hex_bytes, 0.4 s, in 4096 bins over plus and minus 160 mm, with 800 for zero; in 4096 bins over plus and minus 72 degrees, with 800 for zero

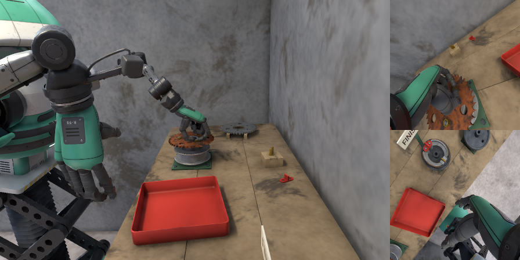R -167 204 453, 6 67 74, -6 74 -66, 96, tips 15 -12 123, 21 106 124, 4 106 125, -13 107 122, -28 104 102. L -19 339 874, 0 100 -1, -100 0 -8, 2, tips 19 -35 106, 19 -59 109, 6 -44 63, -10 -42 57, -22 -41 52. Base. Camera 1249, -2 32 95, 100 7 0

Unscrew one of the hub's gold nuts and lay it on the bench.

80080080080080080000080080080080080080080080080080080080080080080080A8047F180D8002BCFFF800800800800800800800800800800800800800800800800800800
